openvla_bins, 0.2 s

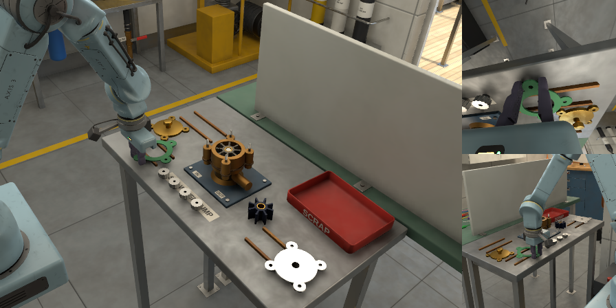R -240 -1 1150, -4 80 60, -63 -49 60, 26. Base. Camera 717, 4 -80 -60

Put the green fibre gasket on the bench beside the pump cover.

128 128 128 128 128 128 128 128 128 128
